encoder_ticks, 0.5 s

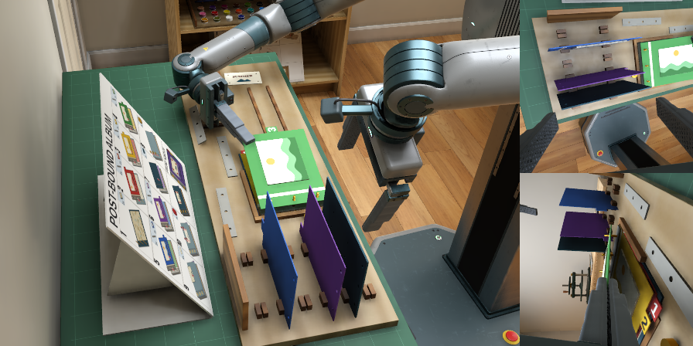R joints 51 29 -57 58 -43 85 -5, 626 -88 78, -29 94 -17, -2 -18 -98, 1. L joints -43 130 37 97 -42 67 -162, 585 326 304, -3 -36 -93, -8 -93 36, 128. Torso joints 753. Base. Camera 959 926 924, -25 -71 -66, -95 31 3
2625,2381,1399,2704,1557,3010,1994,1,1556,3527,2472,3150,1566,2811,204,128,753,0,0,2048

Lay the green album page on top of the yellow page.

2633,2385,1387,2716,1540,2998,2013,0,1556,3527,2472,3150,1566,2811,204,128,753,0,0,2048
